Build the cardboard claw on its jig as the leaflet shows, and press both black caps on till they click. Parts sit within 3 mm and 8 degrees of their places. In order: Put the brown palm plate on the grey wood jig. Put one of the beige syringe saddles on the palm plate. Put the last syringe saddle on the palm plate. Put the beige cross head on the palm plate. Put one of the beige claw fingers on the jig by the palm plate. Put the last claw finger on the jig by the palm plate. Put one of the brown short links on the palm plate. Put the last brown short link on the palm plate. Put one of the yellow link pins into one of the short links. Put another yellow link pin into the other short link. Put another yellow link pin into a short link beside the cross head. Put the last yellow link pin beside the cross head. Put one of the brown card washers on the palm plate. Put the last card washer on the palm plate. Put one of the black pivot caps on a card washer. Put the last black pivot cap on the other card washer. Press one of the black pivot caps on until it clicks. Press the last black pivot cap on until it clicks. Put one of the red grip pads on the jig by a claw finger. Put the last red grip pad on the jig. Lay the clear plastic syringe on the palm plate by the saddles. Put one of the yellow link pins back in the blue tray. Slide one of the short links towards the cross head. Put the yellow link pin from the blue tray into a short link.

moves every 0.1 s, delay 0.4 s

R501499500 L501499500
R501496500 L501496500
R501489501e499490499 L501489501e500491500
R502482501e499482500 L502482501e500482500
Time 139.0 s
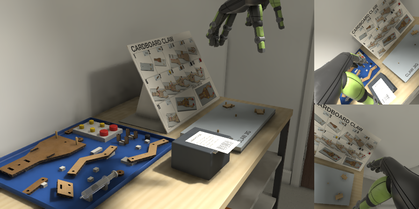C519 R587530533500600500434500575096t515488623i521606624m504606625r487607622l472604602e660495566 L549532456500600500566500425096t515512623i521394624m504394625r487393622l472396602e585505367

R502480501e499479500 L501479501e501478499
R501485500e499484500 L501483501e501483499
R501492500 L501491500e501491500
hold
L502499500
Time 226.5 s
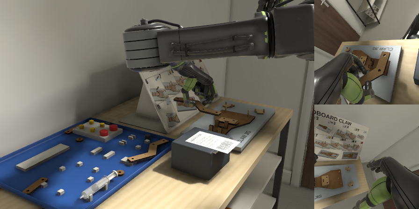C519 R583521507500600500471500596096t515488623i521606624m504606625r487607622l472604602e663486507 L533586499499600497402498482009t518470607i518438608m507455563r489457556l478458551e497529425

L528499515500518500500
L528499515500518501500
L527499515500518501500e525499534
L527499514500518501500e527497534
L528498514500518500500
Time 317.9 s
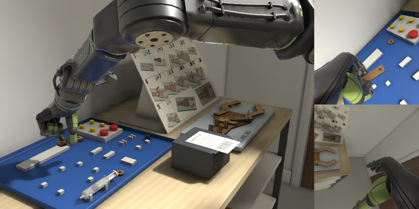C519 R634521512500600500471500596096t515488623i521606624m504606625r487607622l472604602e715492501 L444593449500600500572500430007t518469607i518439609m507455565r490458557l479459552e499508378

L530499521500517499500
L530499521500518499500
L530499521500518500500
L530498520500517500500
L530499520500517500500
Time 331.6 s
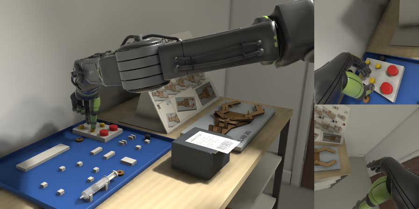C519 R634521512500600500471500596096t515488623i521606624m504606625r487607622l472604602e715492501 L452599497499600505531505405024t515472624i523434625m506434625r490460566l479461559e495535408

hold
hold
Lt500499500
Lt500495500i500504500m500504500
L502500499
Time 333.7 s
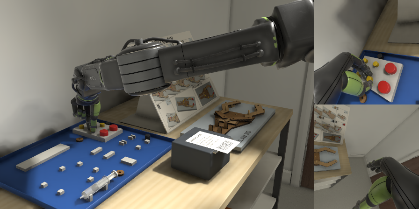C519 R634521511500600500471500596096t515488623i521606624m504606625r487607622l472604602e715492501 L452602497499600505531505405007t515464624i524442625m507443625r490460562l479460556e496536409

L502487499l500499498
L502485499
L500488499r499499499l500499499
hold
hold
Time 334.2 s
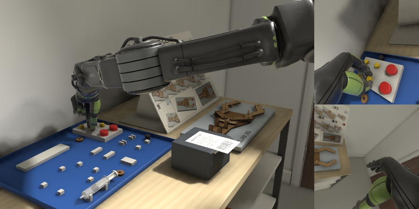C519 R634521512500600500471500596096t515488623i521606624m504606625r487607622l472604602e715492501 L452600497499600505531505405007t515464624i524442625m506443625r490460558l479460553e495536408

Li499505498m500503498r500499499l500499499
hold
Lt500491497r500499499
L502498500i499505498r500499499
L503498500
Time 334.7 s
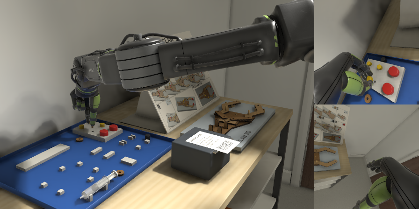C519 R634521512500600500471500596096t515488623i521606624m504606625r487607622l472604602e715492501 L452596497498600505531505405006t515464624i524442626m506443625r490459557l478458552e495534407

Li499506498m500504498
hold
hold
L502487499
L505477499
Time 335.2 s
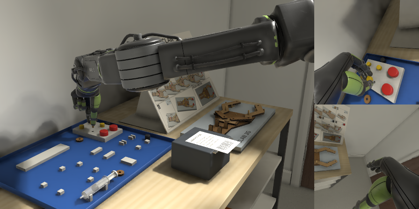C519 R634521512500600500471500596096t515488623i521606624m504606625r487607622l472604602e715492501 L452596497499600505531505405006t515464624i524442625m506443625r490457556l478458551e495534407

L520477499501502501500
L536483498
L546490497500503500500
L550493497500504499500
L552496496500504499500
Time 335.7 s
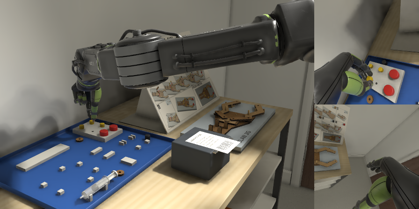C519 R634521512500600500471500596096t515488623i521606624m504606625r487607622l472604602e715492501 L454590497498600505531505405006t515464624i524442625m506443625r490457556l478458551e495532406

L552498496500503499500
L552499497500503499500
L553499498500504499500
L552498499500504499500
L552498501500504499500
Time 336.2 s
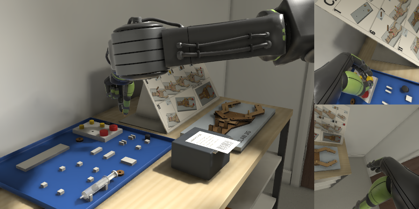C519 R634521512500600500471500596096t515488623i521606624m504606625r487607622l472604602e715492501 L480587495498600505525506403006t515464624i524442625m506443625r490457556l478458551e494526396

L552499503500503500500
L551499505500503500500e499510516
L550498508500504499500
L550497510500504499500
L550499511499504500500
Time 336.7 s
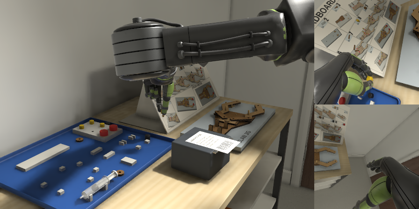C519 R634521512500600500471500596096t515488623i521606624m504606625r487607622l472604602e715492501 L508587495499600506519506402006t515464624i524442625m506443625r490457556l478458551e495526395

L550499513500503500500
L549498515500503500500
L548498515500504500500e513521542
L548499516500504500500e515518543
L547500516500503500500
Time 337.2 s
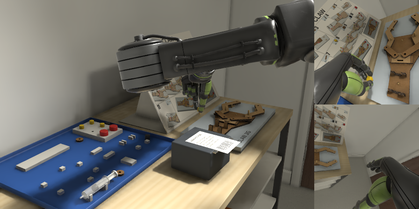C519 R634521512500600500471500596096t515488623i521606624m504606625r487607622l472604602e715492501 L535587500499600505512505401006t515464624i524442625m506443625r490457556l478458551e495535408

L544501514500503500500
L539502512
L531504510501501500500
L523506507
L512509503
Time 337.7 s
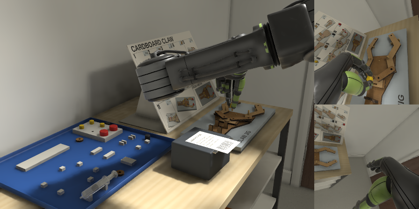C519 R634521512500600500471500596096t515488623i521606624m504606625r487607622l472604602e715492501 L562587509499600505506505400006t515464624i524442625m506443625r490457556l478458551e503547431

L504509500
L500505499
L500501499
hold
hold
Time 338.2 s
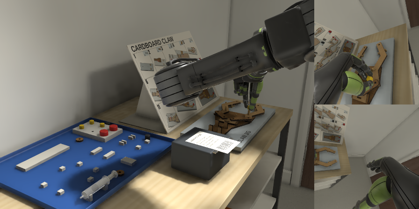C519 R635521512500600500471500596096t515488623i521606624m504606625r487607622l472604602e715492501 L574591514499600506504506400006t515464624i524442625m506443625r490457556l478458551e513554442

hold
hold
L499499499
hold
L499499499
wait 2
L500501498501500500500
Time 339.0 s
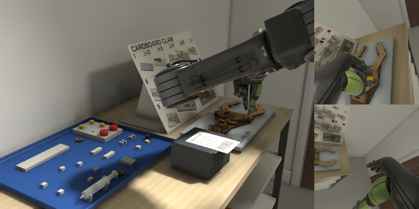C519 R635521512500600500471500596096t515488623i521606624m504606625r487607622l472604602e715492501 L574592514499600506504506400006t515464624i524442625m506443625r490457556l478458551e513555442

L499503498502499500500
L499504498
L500505498
L500504499t502491497i498507497m500503499
L500502499
L500502499
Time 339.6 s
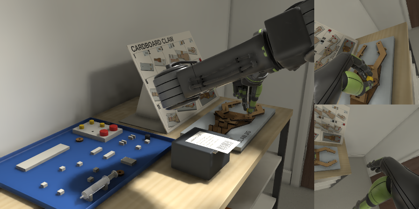C519 R635521512500600500471500596096t515488623i521606624m504606625r487607622l472604602e715492501 L574593513499600507505508400006t515464624i524442625m506443625r490457556l478458551e512555441

hold
L500500499
hold
hold
L501500499501499500500
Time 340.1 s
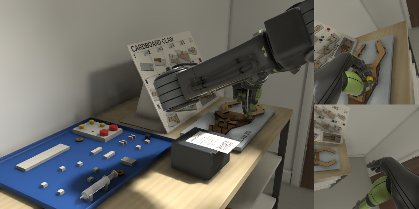C519 R635521512500600500471500596096t515488623i521606624m504606625r487607622l472604602e715492501 L574595513499600508505508400006t515464624i523443625m506443625r490457556l478458551e513556440

L501500500
L501500500
L500501500e499497501
L500502499
L500502499
L500503499
L500503499
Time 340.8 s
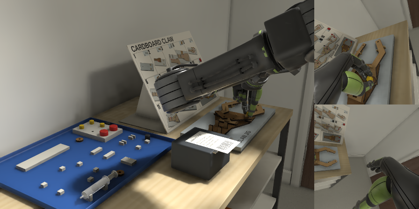C519 R635521512500600500471500596096t515488623i521606624m504606625r487607622l472604602e715492501 L574596513499600508506508401006t515464624i523443625m506443625r490457556l478458551e513557440

hold
L500500499
hold
hold
Lt500496499i499503499m500502499
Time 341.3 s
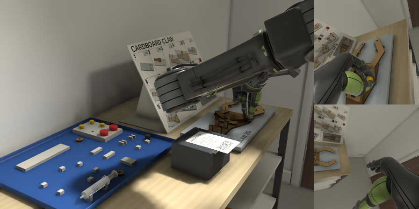C519 R634521512500600500471500596096t515488623i521606624m504606625r487607622l472604602e715492501 L574598513499600508506508401006t515464624i523443625m506443625r490457556l478458551e513557440

Lt500501500i500501500m500501500
Lt500502500i500498500m500498500
Lt500504500i500496500m500495500
Lt500507500i500492500m500491500r500501502l500501501
Li500492500m500492500r500502506l501503503
Li500496500r500501504l501503504
Lr500502504l500500504
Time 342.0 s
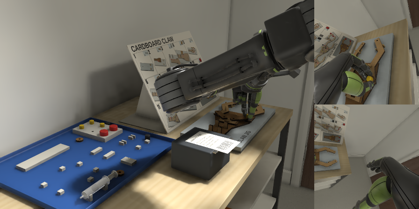C519 R635521512500600500471500596096t515488623i521606624m504606625r487607622l472604602e715492501 L574598514499600508506508401009t515466624i523441625m506443625r490457556l478458551e513557440

L501498499r500501505l500500503
L500496499
L500492499r500499503l500500502
L500488499r500500502l500500502
L497486498
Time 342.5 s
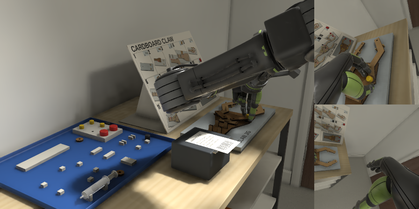C519 R635521512500600500471500596096t515488623i521606624m504606625r487607622l472604602e715492501 L574598513499600508506508401024t515473624i523433625m506433625r490459561l478460555e513557440

L491486496r500500501
L482489491500499500500l501500501
L471493486500498500500
L462496481500497500500
L457497479500496500500l500501501
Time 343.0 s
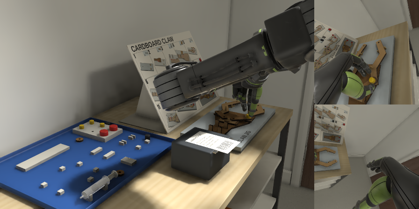C519 R635521512500600500471500596096t515488623i521606624m504606625r487607622l472604602e715492501 L573594513499600508506509401024t515473624i523434625m506433625r490460566l478460558e512555440

L455498479499495500500e479476459
L454499479499495500500
L454499479500495500500
L455499479500495500500
L454499480499495500500
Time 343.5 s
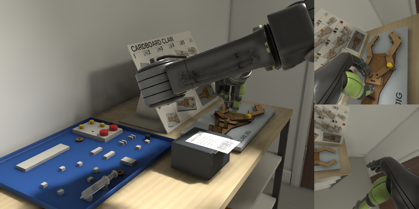C519 R634521512500600500471500596096t515488623i521606624m504606625r487607622l472604602e715492501 L556590505499600508511509401024t515473624i523434625m506433625r490460566l479461559e502548425

L453499483499495500500
L452499486500495500500
L452499489500495500500
L451499493500495500500
L450499497500495501500
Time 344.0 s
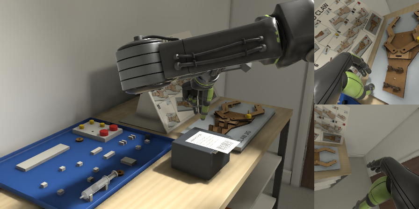C519 R634521512500600500471500596096t515488623i521606624m504606625r487607622l472604602e715492501 L530590494499600507520507402024t515473624i523434625m506433625r490460566l479461560e495533402

L450498501499495501500
L450498504499495500500
L451498507500495500500
L451499510500495501500
L451499511500495501500
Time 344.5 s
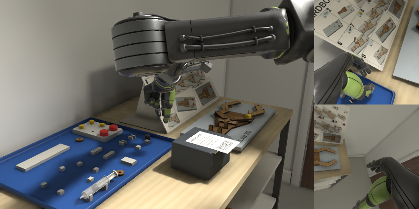C519 R634521512500600500471500596096t515488623i521606624m504606625r487607622l472604602e715492501 L502590490498600507530507405024t515473624i523434625m506433625r490460566l479461560e495523391

L452498512500494501500
L452499511500494501500
L452499511500495501500e499511528
L453500511499496501500
L457501511500496502500
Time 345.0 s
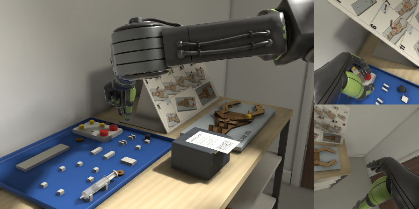C519 R634521512500600500471500596096t515488623i521606624m504606625r487607622l472604602e715492501 L474590495498600506538506408024t515473624i523434625m506433625r490460566l479461560e494526396

L467508508
L481514504500499501500
L492513501
hold
L501500499
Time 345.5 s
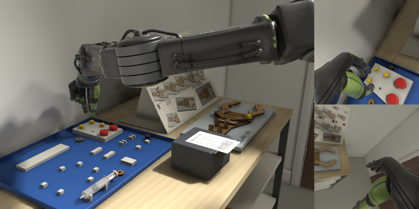C519 R634521512500600500471500596096t515488623i521606624m504606625r487607622l472604602e715492501 L448591501498600505546505412024t515473624i523434625m506433625r490460566l479461560e495533411

hold
hold
hold
hold
L502498500
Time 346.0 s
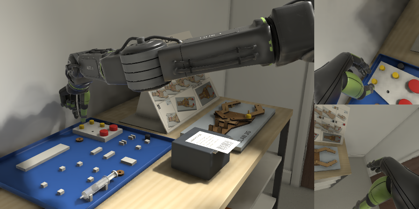C519 R634521512500600500471500596096t515488623i521606624m504606625r487607622l472604602e715492501 L442596503498600505547506412024t515473624i523434625m506433625r490460566l479461560e497537417

hold
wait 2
L502505499
L502511499
L501511499
L501507500
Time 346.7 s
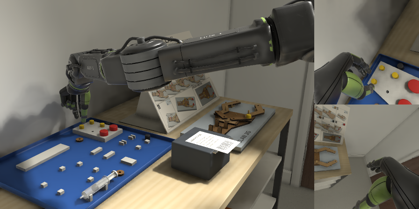C519 R634521512500600500471500596096t515488623i521606624m504606625r487607622l472604602e715492501 L443596503498600505547506412024t515473624i523434625m506433625r490460566l479461560e497537417

L501505500
L501503500
hold
L501499499
hold
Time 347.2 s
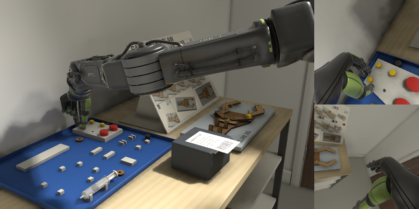C519 R634521512500600500471500596096t515488623i521606624m504606625r487607622l472604602e715492501 L443601503498600505547506412024t515473624i523434625m506433625r490460566l479461560e497539418

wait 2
Lt500496500i500504500m500504500
hold
Lt500496500i500504500m500504500
Lt500496500i500504500m500504500
Lt500496500i500504500m500504500
Lt500496500i500504500m500504500
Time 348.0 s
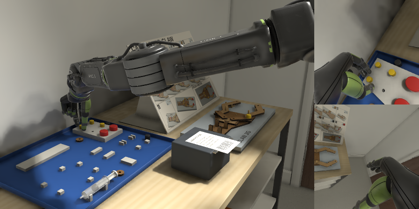C519 R634521512500600500471500596096t515488623i521606624m504606625r487607622l472604602e715492501 L443602503498600505547506412021t515471624i523436625m506435625r490460566l479461560e498540419

Lt500496500i500504500m500504500
Lt500496500i500504500m500504500
Lt500501500m500499500
Lt500495498i500501499m500501499r500500499l500500499
Lt501491497i499502499m500503498r500500497l501500498
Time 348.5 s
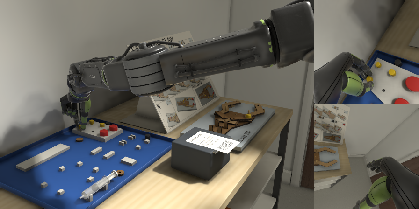C519 R634521512500600500471500596096t515488623i521606624m504606625r487607622l472604602e715492501 L443602503498600505547506412010t515466624i523441625m506441625r490460566l479461560e498540419

Lm500504498l501500497
Lt501494498m500503499r500500497
L501496499i500503499r500500497l501500497
L501494499r500500497
L501491499i499504499m500504499r500500497l500500498
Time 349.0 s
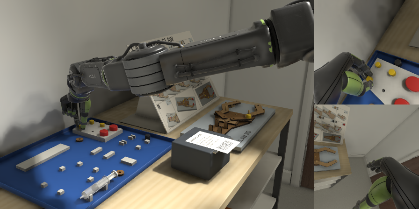C519 R634521512500600500471500596096t515488623i521606624m504606625r487607622l472604602e715492501 L443602503498600505547506412007t515464624i524443625m506442625r490460564l479461558e498540419

L502489499r500500497l500499498
L502487500m500504498
L501487500t500493498r500499498l500499498
L501490500
hold
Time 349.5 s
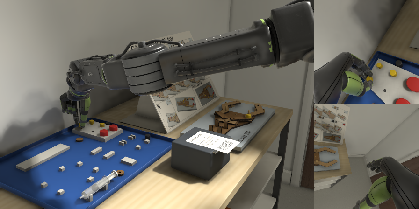C519 R634521512500600500471500596096t515488623i521606624m504606625r487607622l472604602e715492501 L442600503497600505547506412007t516464624i524443625m506442625r490460560l479461555e497539418

Lr499499499l500499499
hold
L502497499t500492498i500504498r500499499
L502488499r500499499l500499499
L505479498500501500500
L520478495500505500500r500499499
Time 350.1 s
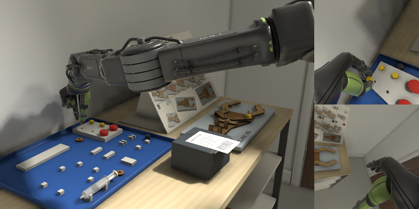C519 R634521512500600500471500596096t515488623i521606624m504606625r487607622l472604602e715492501 L443596503498600505547506412007t515465624i523443625m506442625r490459557l479459552e497537417

L535484491500509500500m500504498
L545490488500512500500t501491497
L549494488500515500500
L551497488500517499500
L551498488500517499500
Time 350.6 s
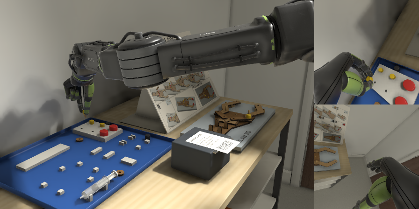C519 R634521512500600500471500596096t515488623i521606624m504606625r487607622l472604602e715492501 L448589502497600505542506410007t515464624i524444625m506442625r490458556l478458551e495534413

L551499487500517499500
L551499488500517499500
L551499490500517499500
L552499493500517499500
L552499498499517499500
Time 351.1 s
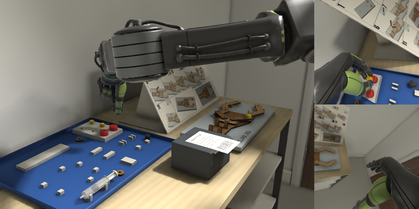C519 R634521512500600500471500596096t515488623i521606624m504606625r487607622l472604602e715492501 L474587495498600505515506401006t515464624i524443625m506442625r490457556l478458551e494527397

L551499503500516499500
L550499510500516499500e498509515
L548499517500517500500
L545498523500517500500
L543499527500516500500
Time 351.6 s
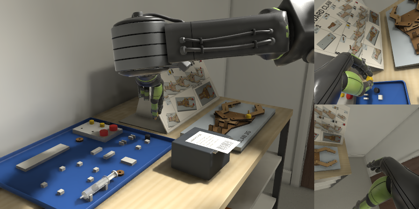C519 R634521511500600500471500596096t515488623i521606624m504606625r487607622l472604602e715492501 L502587491500600505482505402006t515464624i524443625m506442625r490457556l478458551e495523392

L540499531500516500500
L537499534500516500500t502492498m500505498
L536500535500516500500
L536500535500516500500
L533501532500513500500
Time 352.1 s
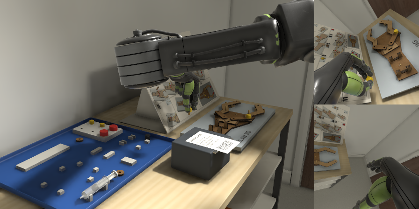C519 R634521512500600500471500596096t515488623i521606624m504606625r487607622l472604602e715492501 L527587503502600504453505412006t515464624i524443625m506442625r490457556l478458551e495532406

L529502528500510500500
L523505522501506500500e514504530
L517507517501502500500e511503521
L509508508
L503509501
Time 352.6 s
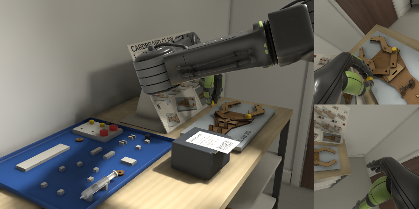C519 R634521512500600500471500596096t515488623i521606624m504606625r487607622l472604602e715492501 L546588522503600502430504429006t516464624i524443625m507442625r490457556l478458551e502543432

L500505499
L500501499
hold
hold
hold
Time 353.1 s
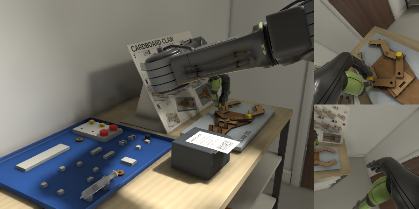C519 R634521512500600500471500596096t515488623i521606624m504606625r487607622l472604602e715492501 L552593528503600503427504432006t516464624i524443625m507442625r490457556l478458551e507545441

hold
L500499499
hold
L500499498
hold
L500499499
hold
L501499500500500501500
L501500500499501502500
